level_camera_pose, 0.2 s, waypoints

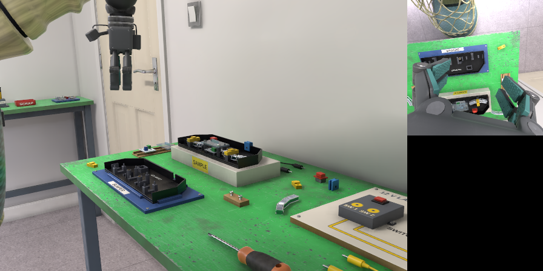R -216 107 1082, -7 100 0, -16 -1 99, 102. Camera 350, -1 22 97, 100 4 0
R446527520493600500484499599102

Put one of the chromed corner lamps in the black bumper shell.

R467537504484599506530499595038
